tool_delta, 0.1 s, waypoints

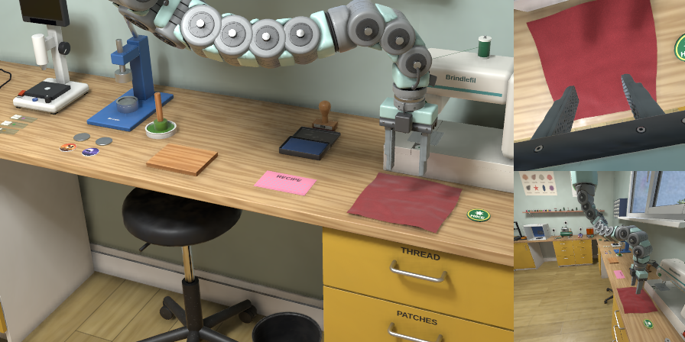R 276 902 1604, 0 100 0, 90 0 -44, 60. Camera 996, -2 49 87, 100 5 0

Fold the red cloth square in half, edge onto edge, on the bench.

R502500565499501501500
